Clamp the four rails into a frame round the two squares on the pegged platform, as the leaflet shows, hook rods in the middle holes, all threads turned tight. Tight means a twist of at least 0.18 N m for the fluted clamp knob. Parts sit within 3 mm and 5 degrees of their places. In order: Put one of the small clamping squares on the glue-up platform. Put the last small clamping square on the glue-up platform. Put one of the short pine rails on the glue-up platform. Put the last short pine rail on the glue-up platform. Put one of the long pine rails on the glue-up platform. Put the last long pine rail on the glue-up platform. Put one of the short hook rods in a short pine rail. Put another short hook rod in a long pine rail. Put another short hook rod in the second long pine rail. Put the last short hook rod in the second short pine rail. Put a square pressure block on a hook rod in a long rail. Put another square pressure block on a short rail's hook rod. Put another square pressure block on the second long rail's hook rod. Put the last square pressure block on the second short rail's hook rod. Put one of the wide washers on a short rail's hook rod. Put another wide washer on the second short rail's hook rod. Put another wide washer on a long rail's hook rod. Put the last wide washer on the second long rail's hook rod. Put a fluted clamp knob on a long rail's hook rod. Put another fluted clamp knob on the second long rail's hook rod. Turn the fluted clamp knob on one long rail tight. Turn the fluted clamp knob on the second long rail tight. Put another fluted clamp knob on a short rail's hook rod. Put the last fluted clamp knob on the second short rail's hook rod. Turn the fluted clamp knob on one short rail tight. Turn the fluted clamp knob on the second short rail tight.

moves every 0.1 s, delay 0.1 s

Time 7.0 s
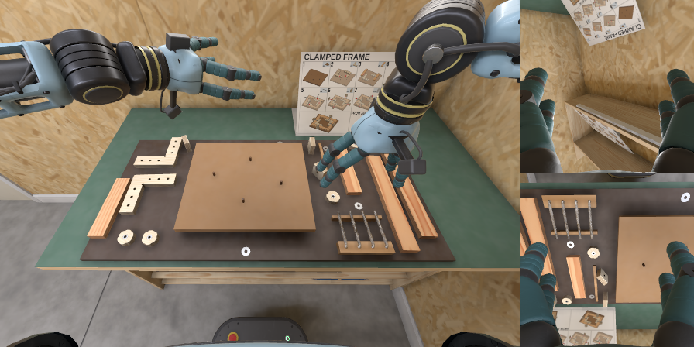C552 R543574310500600500400500499112t519434631i519566631m481566631r481434631e603505264 L479550355565536567431490572112t519566631i519434631m481434631r481566631e385525269 E500552

L398560500455460518500e493506492
L405552481455464516500e494506493
L416543464455469514500e495505494
L429533453457475512500e496506496
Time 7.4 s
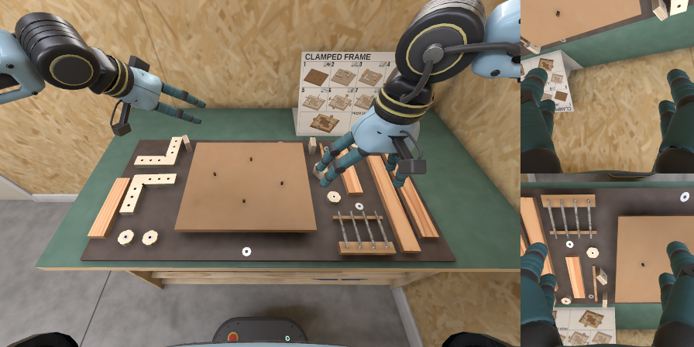C552 R544574310500600500400500499112t519434631i519566631m481566631r481434631e604505264 L445572353523580555406503534112t519566631i519434631m481434631r481566631e383527265 E500552

L441523447459480510500e496505496
L451515446462484509500e497505497
L460507449466487507500
L468502454470490506500
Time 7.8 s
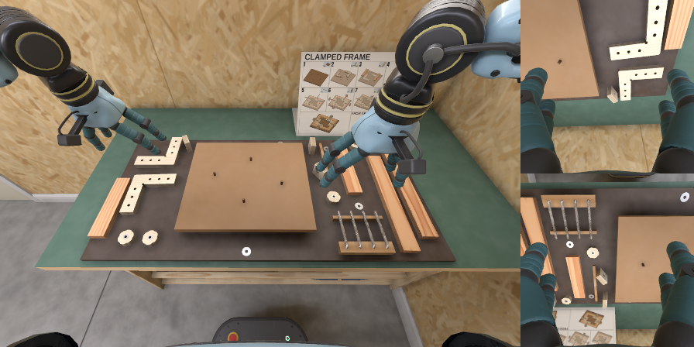C552 R543574310500600500400500499112t519434631i519566631m481566631r481434631e604505264 L424580334504599514401503510112t519566631i519434631m481434631r481566631e380529262 E500552

L476498461475493504500
L482496469480495503500
L487496477485497502500
L492497486491498502500
